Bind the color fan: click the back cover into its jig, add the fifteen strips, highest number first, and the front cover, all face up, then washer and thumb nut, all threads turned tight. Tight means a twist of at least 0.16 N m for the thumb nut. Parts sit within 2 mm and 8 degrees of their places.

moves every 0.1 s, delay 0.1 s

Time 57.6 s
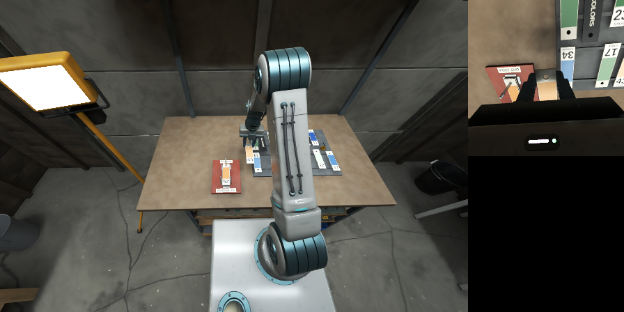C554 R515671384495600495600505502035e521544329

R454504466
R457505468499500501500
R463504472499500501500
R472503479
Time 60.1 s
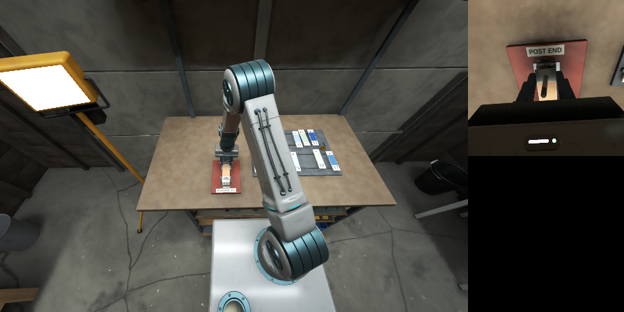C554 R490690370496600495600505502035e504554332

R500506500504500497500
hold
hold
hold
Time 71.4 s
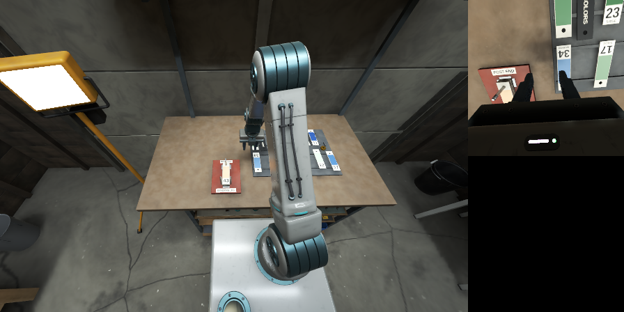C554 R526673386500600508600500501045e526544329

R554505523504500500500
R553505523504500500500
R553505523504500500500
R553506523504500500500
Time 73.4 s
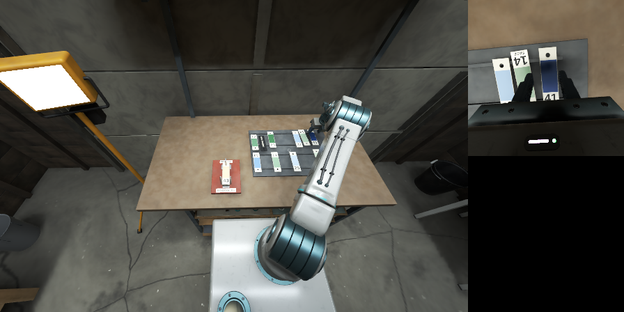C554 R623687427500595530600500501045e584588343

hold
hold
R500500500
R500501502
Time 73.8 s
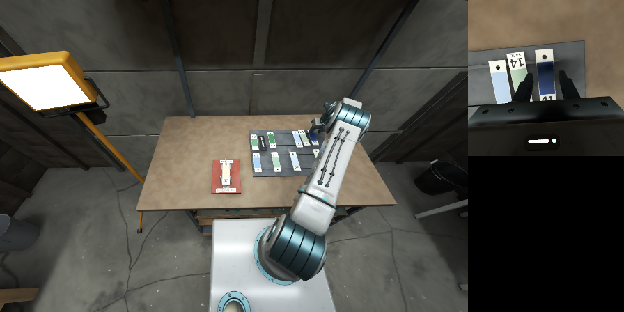C554 R623687427499595531600500501045e585588343

R499507511
R499514520500501500500
R499517523
R499514520
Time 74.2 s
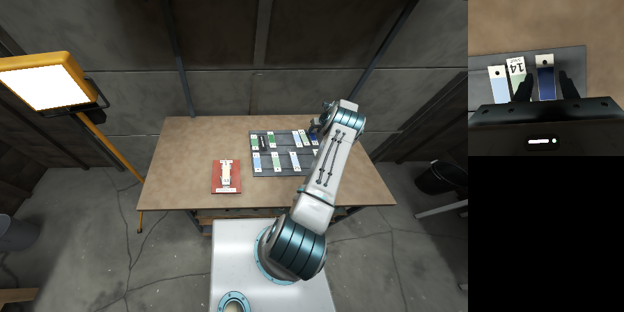C554 R623691432500595531600500501045e584599346

R500510513
R500508507
hold
hold
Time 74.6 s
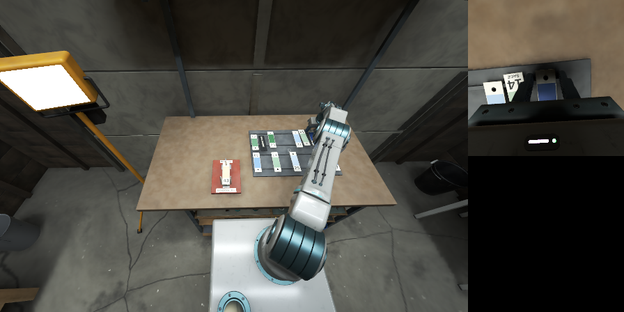C554 R623695437500595531600500500045e583607347

hold
R500501500500500500485
hold
hold
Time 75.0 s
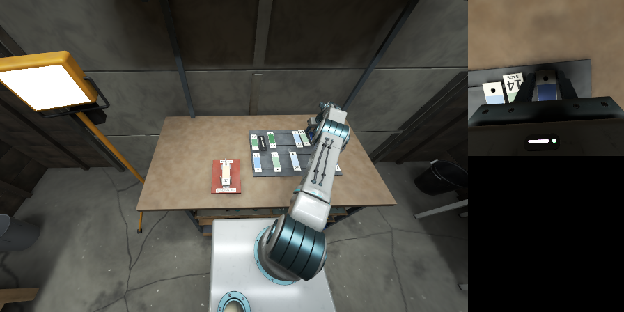C554 R623695437500595531600500500035e583608347

hold
R499497500500500500494
R499490500
R497480498
R491471495
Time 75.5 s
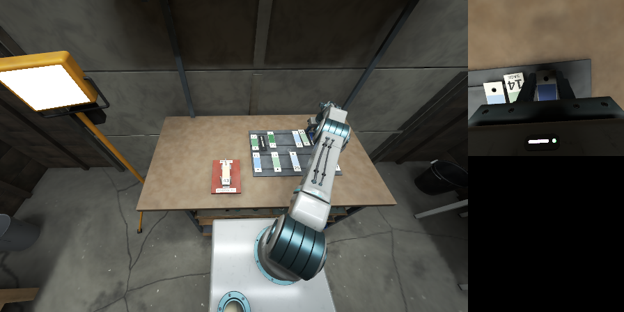C554 R623693437500595531600500500035e582603347

R479470489
R464477481499499501500
R454487474
R451492472499500501500
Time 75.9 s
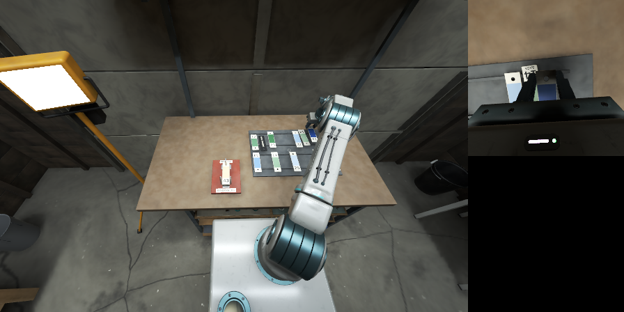C554 R613683432499595531600500501035e577581344

R449494472498500501500
R449494471
R449494471498500501500
R450493471
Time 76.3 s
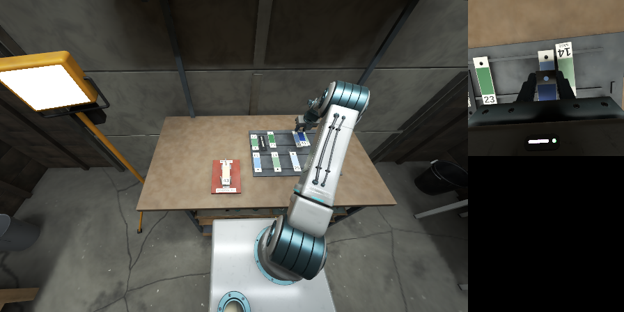C554 R593680421499595530600501501035e568564340

R451493472499500501500
R450493473499499502500
R450494472
R450494472498500501500
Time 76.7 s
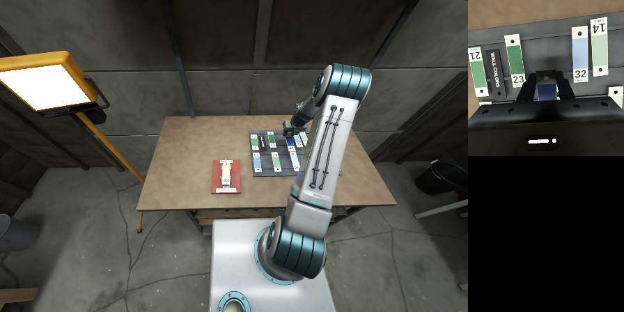C554 R573677410497596529600503501035e558553335

R450493472
R450493473498500501500
R451493472
R451494472499500501500
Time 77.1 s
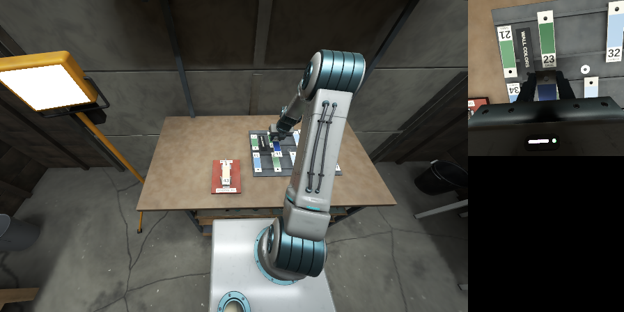C554 R555674400497596527600503501035e549547332

R450493472499500501500
R450493472
R450494472499500501500
R450494472499500501500
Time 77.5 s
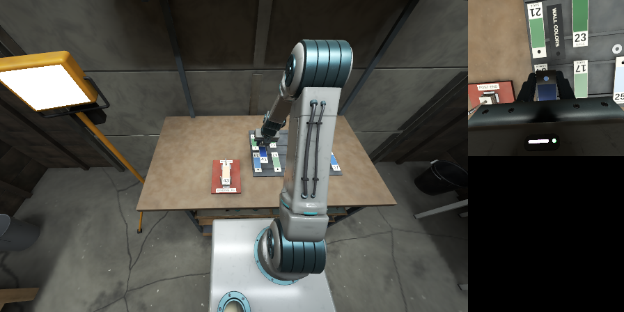C554 R532671387495596526600505501035e533539325

R450496472498500501500
R450498472
R450502472499500501500
R450504472499499501500
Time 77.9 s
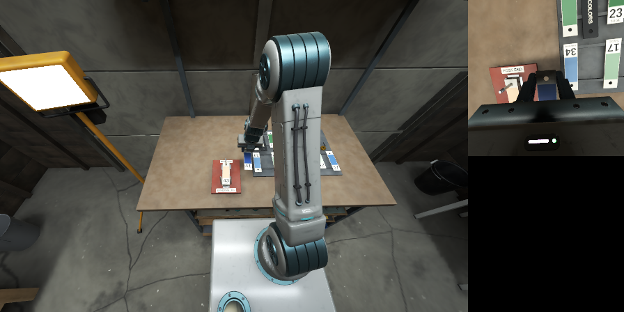C554 R512670376495597525600505500035e519536318

R454505474499499501500
R460504478499500501500
R470504483
R480502489
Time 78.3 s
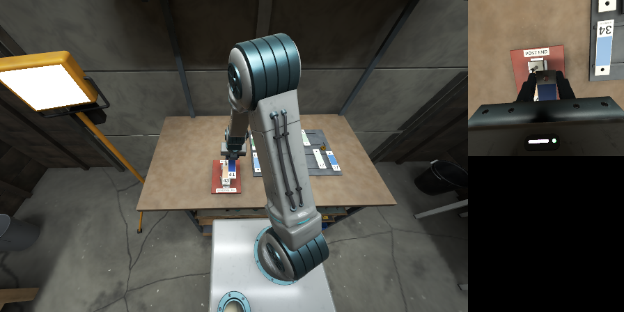C554 R495672367493597524600507501035e508536314

R489501494
hold
R499500499
hold
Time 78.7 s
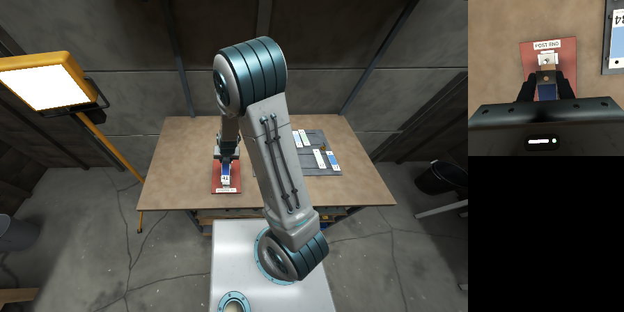C554 R491672364493597524600507501035e506536312

R500500500
R500500502
R500501511500499500500
R500501519
R500503519500499500500
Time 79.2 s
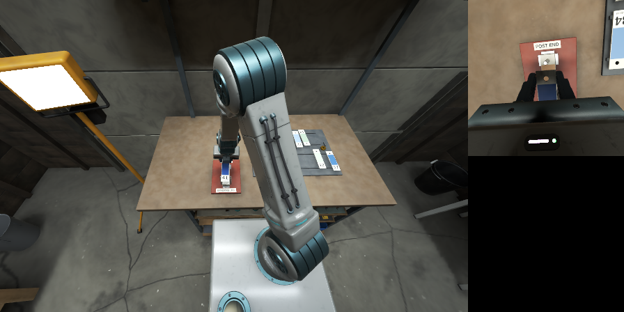C554 R491672367493597524600507501035e506537315

R500503513
R499504506
R499506502
R500510500
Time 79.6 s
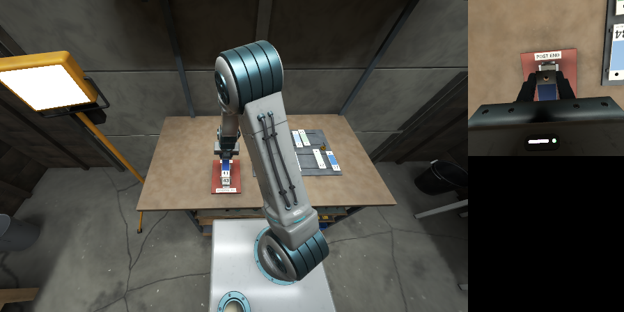C554 R490674372493597524600507502035e505539317

R501514500
R501517500
R500518500
R500518500
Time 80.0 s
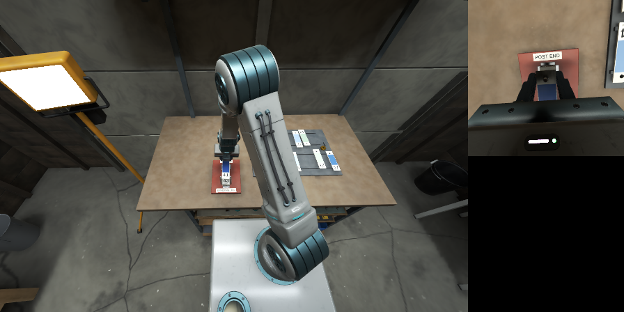C554 R490680372493597524600507502035e505543322

R500518500501500500500
R500517500503500497500
R500515500506500495500
R499510499506500495500
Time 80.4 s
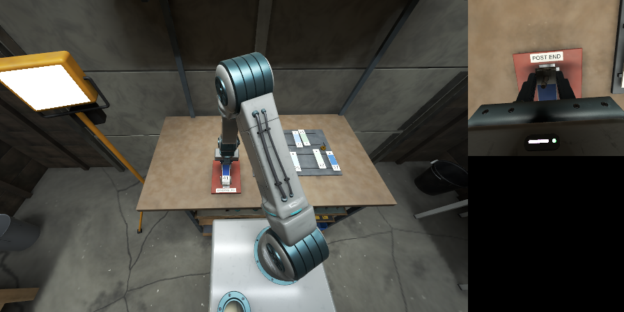C554 R490687372495596526600504502035e500548325

R500506499504500496500
hold
R500501500
hold
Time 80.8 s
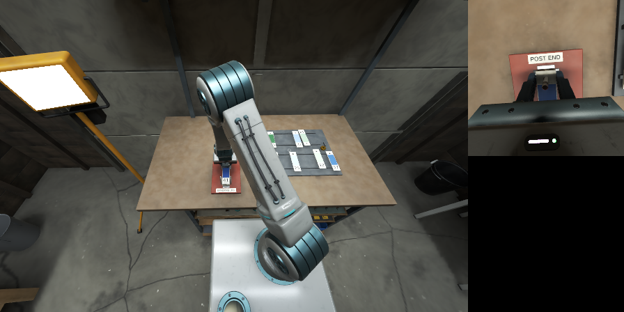C554 R490689372500595531600500502035e495550323

hold
R500501500500500500510
hold
hold
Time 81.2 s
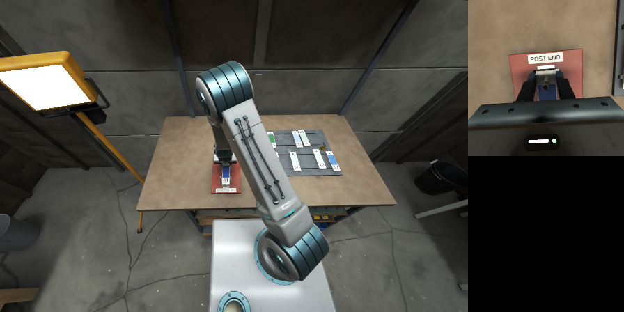C554 R490689372500595531600500502045e495550323

hold
R500496501
R500490503
R500480506
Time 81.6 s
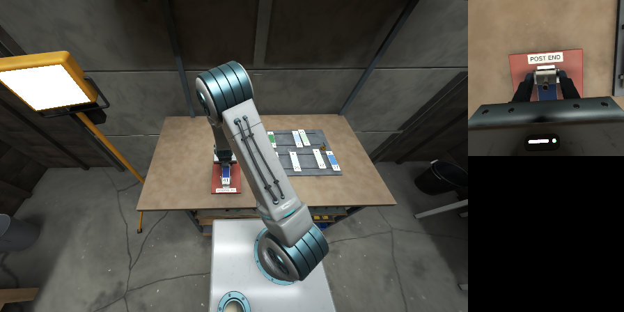C554 R490688372500595531600500502045e495549322

R500469508
R508464509499500500500
R523466507
R541475504498500500500
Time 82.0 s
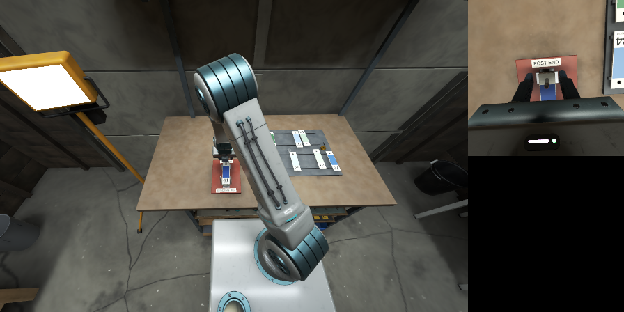C554 R492676375500595530600500502045e500541316

R553487499497500500500
R559496497496500500500
R560501498496500500500
R560503501496500500500
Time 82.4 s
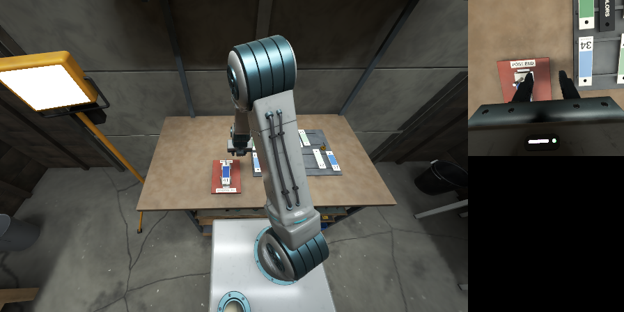C554 R513671375499596526600500502045e518536318

R560505503496500500500
R560506505496500499500
R560506506496500499500e536506511
R559506506496501500500
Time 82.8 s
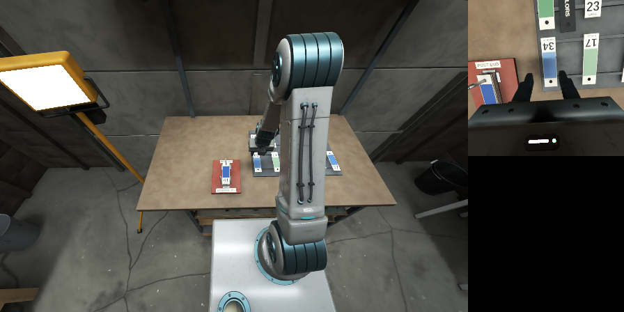C554 R537673376500598521600500503045e536538323

R559505506496501500500
R560506506497500500500
R560505506497500499500
R560506505496500499500
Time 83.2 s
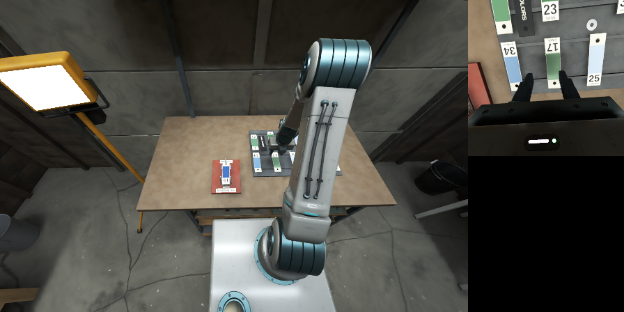C554 R561676378499599516600500502045e551542326

R559505506496500500500
R559506506496500500500
R560506506497500500500
R560506506497500499500
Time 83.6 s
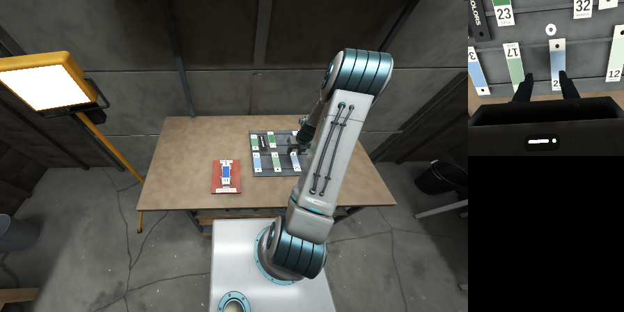C554 R584678380499599510600500502045e564548329

R559505505496500499500
R559505505496500499500
R559506506496501500500
R559508506497501500500
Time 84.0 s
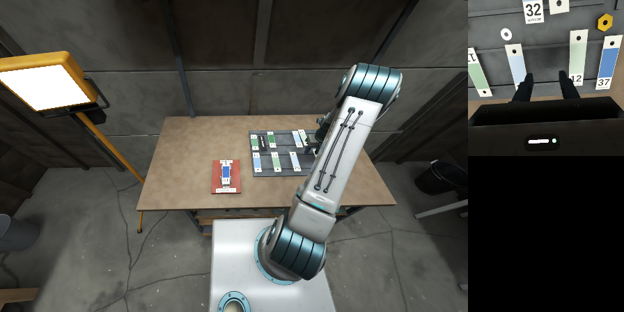C554 R608681382500600505600500502045e576557331

R558511505497500500500
R552513505497500499500
R544514504497500499500
R532512503
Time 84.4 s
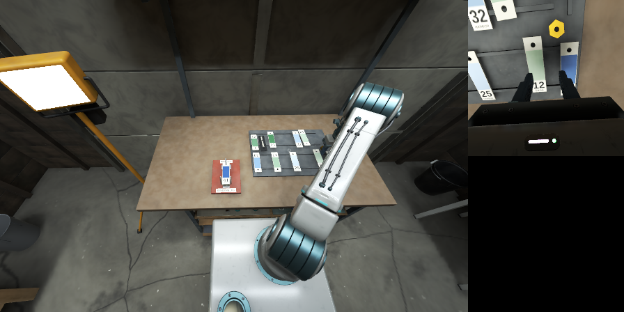C554 R631685384500600500600500502045e586571334

R521509502
R512505501
hold
R501500501
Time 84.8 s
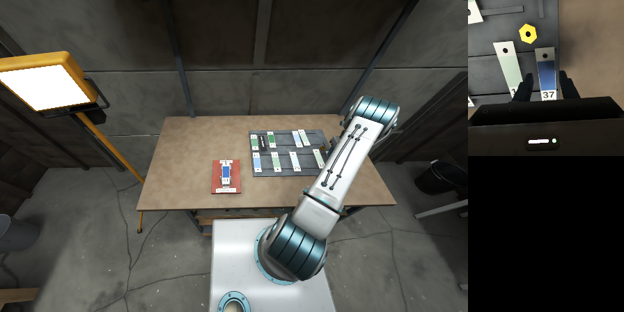C554 R639689384500600499600500502045e590576334

hold
hold
R499506508
R499512515
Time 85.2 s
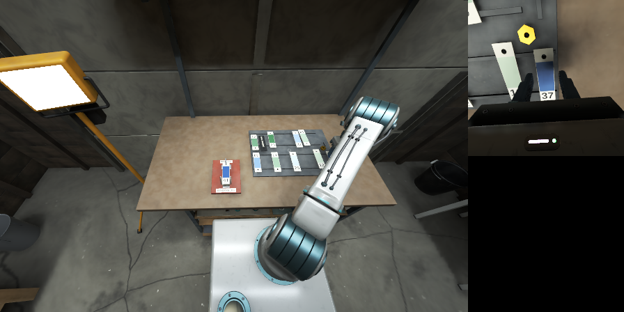C554 R639689386500600499600500502045e590577335

R498516518
R499513515
R499510510
R500508505
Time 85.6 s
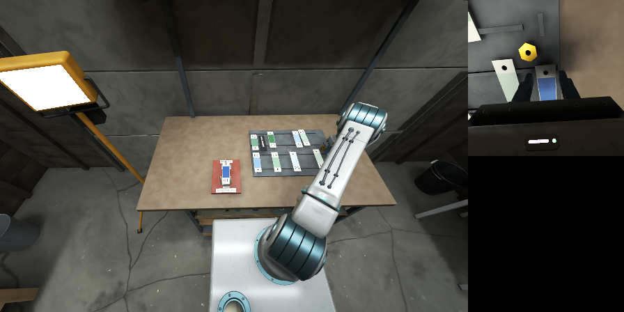C554 R638694392500600499600500502045e590585338

hold
hold
hold
hold
R500500500500500500485
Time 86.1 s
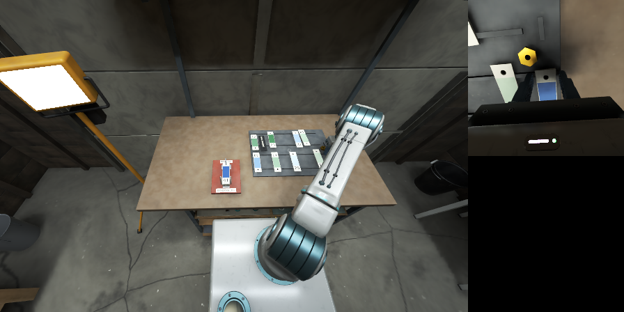C554 R638696392500600499600500502045e590586338

hold
hold
hold
R500499500500500500494
R500493500
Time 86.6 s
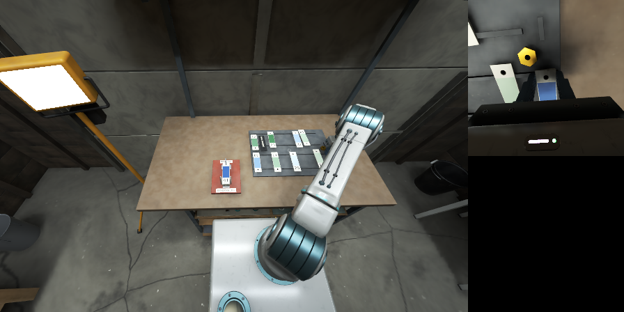C554 R638696392500600499600500502035e590586338

R499485500
R493475499
R484471497
R469474494499500501500e478465498
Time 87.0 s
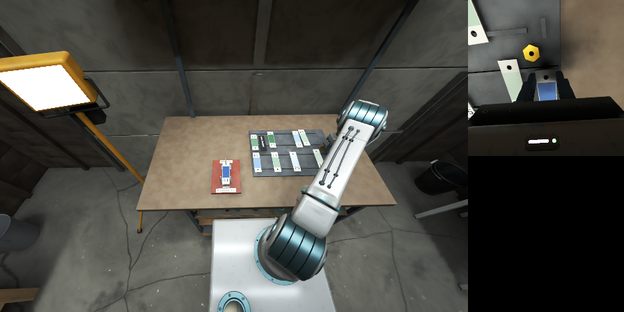C554 R636687391500600499600500502035e588578337

R454483491
R445490490
R443492490499500501500
R444493490
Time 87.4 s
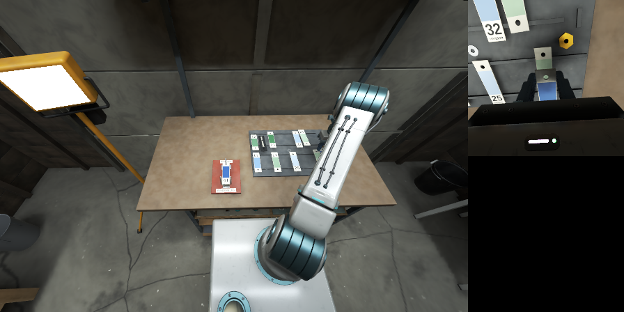C554 R616682388500600498600500502035e576564336

R444493490498500501500
R444493490
R444493490499500501500
R445494490499500502500
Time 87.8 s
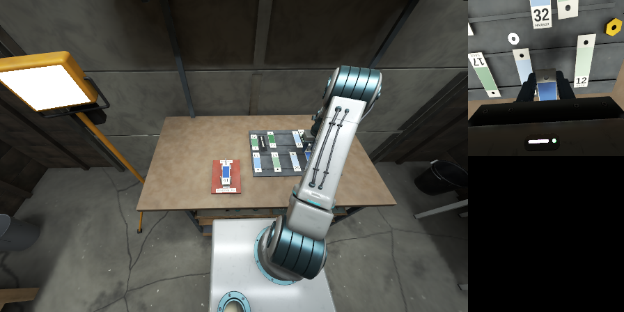C554 R596679385499600497600501502035e567557335

R445494489
R444494489
R444493490499500501500
R444493490
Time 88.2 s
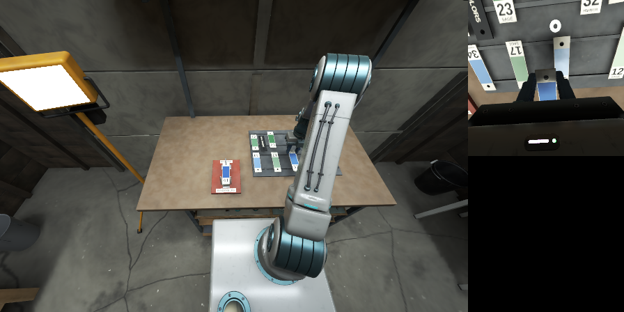C554 R571676380497600496600503502035e552548332

R445493490498500501500
R444493489
R444493490499500501500
R444494490
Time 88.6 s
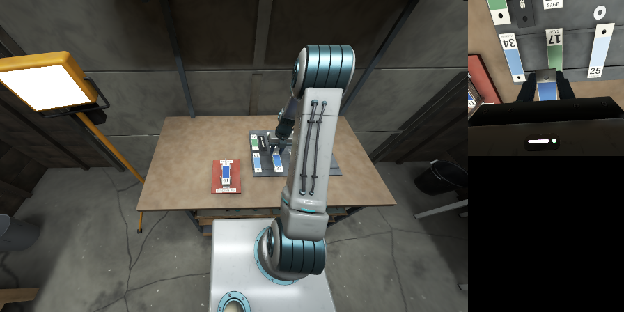C554 R548674376497600495600504502035e540543329

R445493490499500501500
R444493489
R444494489499500501500
R444497490499500501500
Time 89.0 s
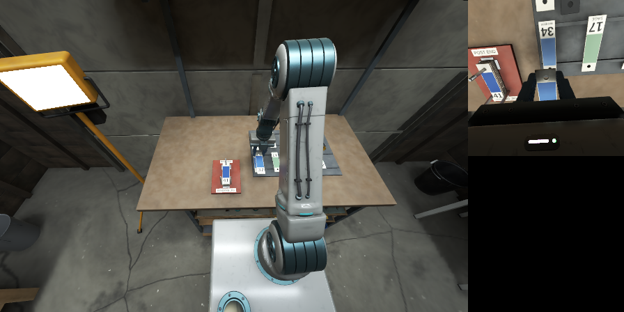C554 R529671373496600494600504502035e531540326

R444500490499500502500
R444503490
R446505490499500501500
R452505491
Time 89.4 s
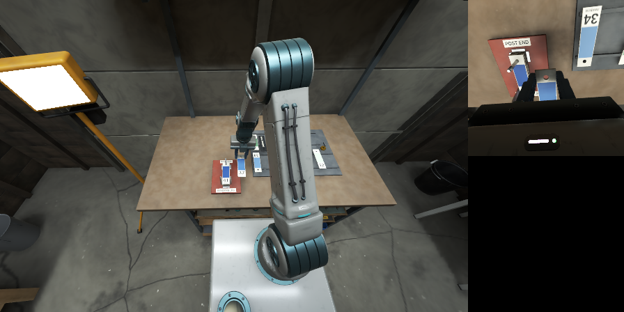C554 R504672368494600493600506501035e517540324

R460504493
R472502495
R482501496
R492501498
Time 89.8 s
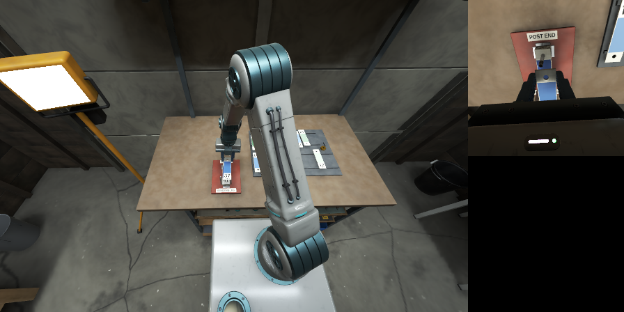C554 R491673366494600492600506501035e511542323

hold
R500500500
hold
hold
R500500507e498503502
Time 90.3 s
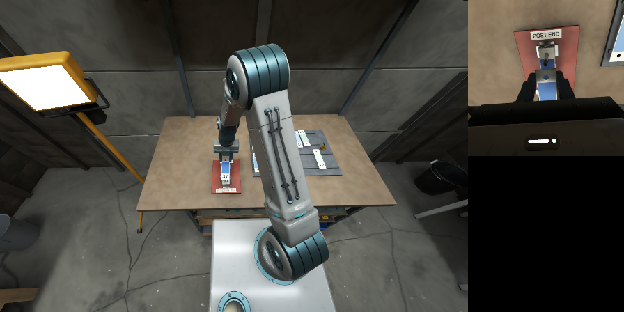C554 R490673366494600492600506501035e510542323

R500501513e498506505
R500503513e498507506
R500504508e499505506
R500504503500500501500e499504504
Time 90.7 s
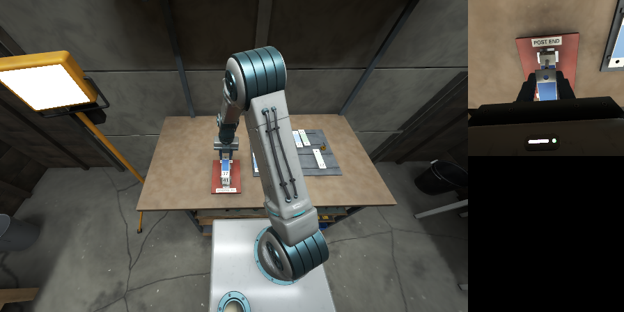C554 R490674370494600492600506501035e509544325

R500506501e499504504
R501510500e499506506
R500514500
R500522501
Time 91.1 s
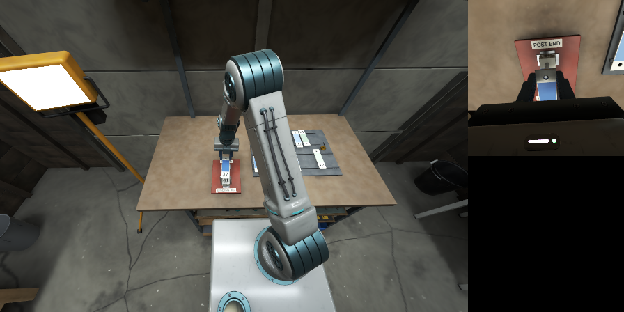C554 R490678370493599492600507501035e509546327

R500528501501500499500
R500525500503500497500
R500518500506499495500
R500510499506499495500
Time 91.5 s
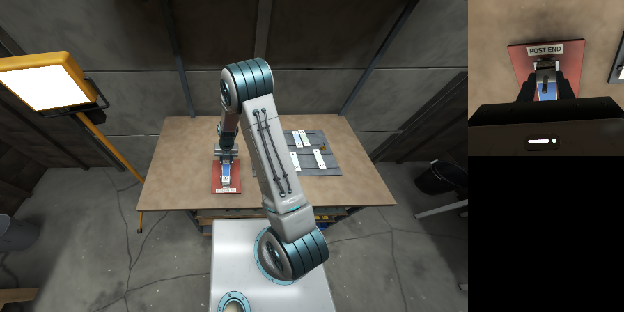C554 R490687371497600496600503502035e504552331

R500506500504500496500
hold
R500501500
hold
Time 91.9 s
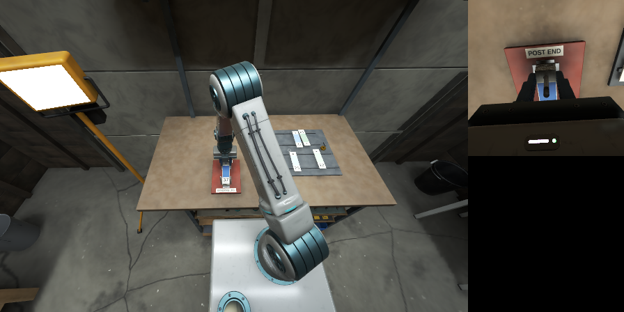C554 R490689371501600499600499502035e501553329

hold
R500501500500500500510
hold
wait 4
R500496500
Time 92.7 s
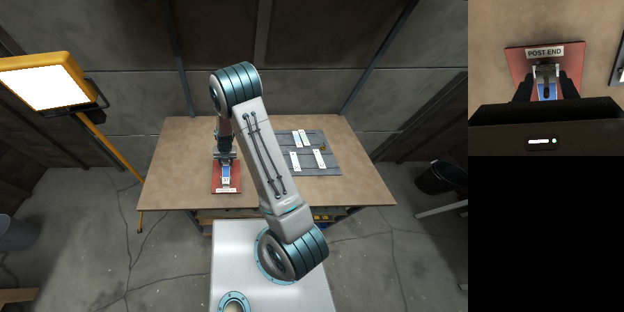C554 R490689371501600499600499502045e501553330

R500490502
R500483505
R500479507
R501478506
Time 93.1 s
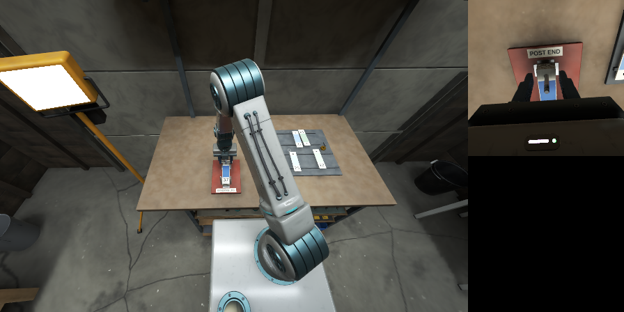C554 R490685372501600499600500502045e501551328

R500478506
R502478506500495500500
R506479505500487500500
R513484502500476500500
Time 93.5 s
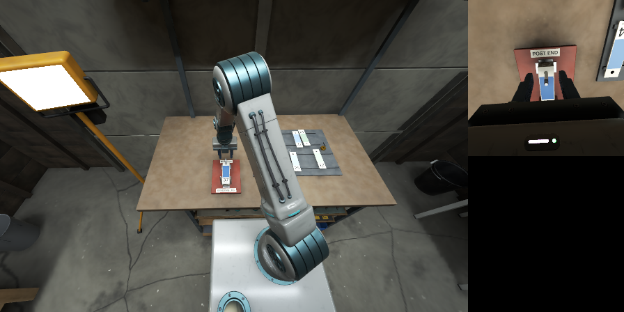C554 R491675375501600499600500510045e505545324

R519490499500465500500
R522495496500458500500
R523498496500455500500
R523499495500455500500
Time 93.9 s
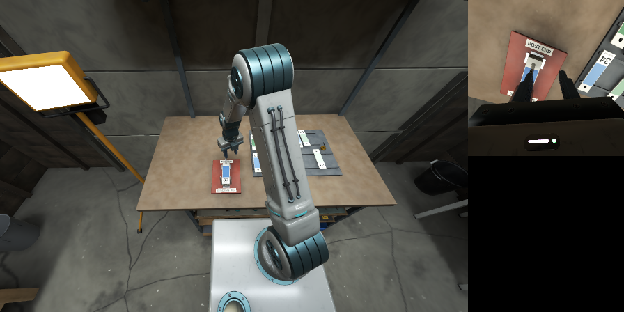C554 R499672373501600500580500559045e515542324

R523500495500455500500
R523503496501455500500
R522507498501455500500
R521511500500455500500
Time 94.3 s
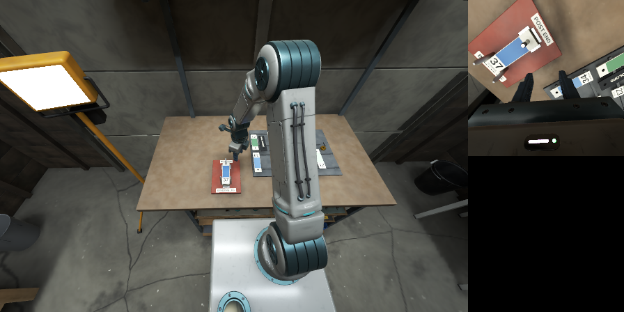C554 R508673372500600500530499595045e526541326

R520513501500455500500
R519514501500455500500
R518514501500455500500
R518514501500455499500
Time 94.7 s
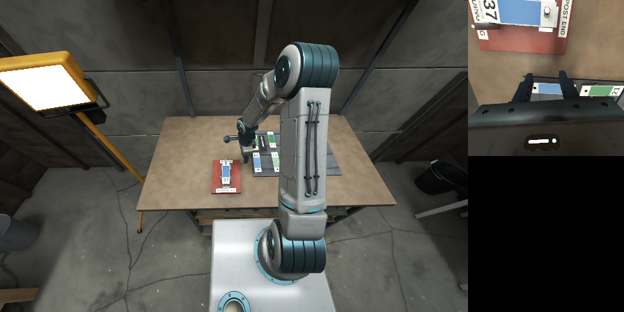C554 R516678372500600500468500595045e537544331

R519514501500456499500
R520513501500456500500
R521512502500455500500
R522510502500455500500
